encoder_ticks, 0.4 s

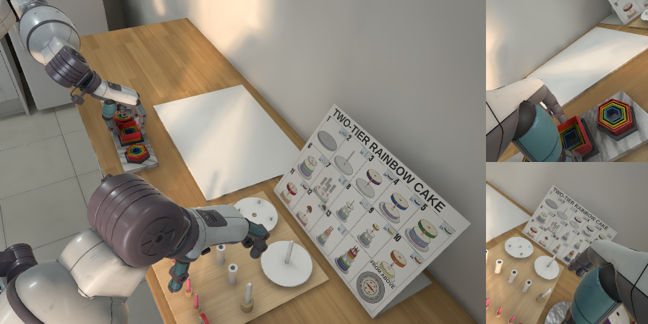R joints 132 100 -61 114 -86 87 -165, 518 -584 1126, 0 0 -100, 100 0 0, 119, tips 21 -14 152, 30 130 154, 6 130 155. L joints 138 48 -95 139 60 -82 86, 589 65 921, 2 0 -100, -99 14 -2, 34, tips 21 -21 153, 22 -94 155, 9 -56 79. Torso joints 286. Base. Camera 339 -887 1711, 42 58 -70, 84 -54 6
3548,3189,1359,3350,1073,3034,176,119,21,-14,152,30,130,154,6,130,155,3619,2595,964,3626,2734,1112,3025,34,21,-21,153,22,-94,155,9,-56,79,286,0,0,2048

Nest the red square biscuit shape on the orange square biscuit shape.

3548,3190,1359,3351,1073,3034,176,119,21,-14,152,30,130,154,6,130,155,3607,2597,958,3628,2717,1117,3024,18,22,-31,152,23,-85,154,9,-56,79,286,0,0,2048
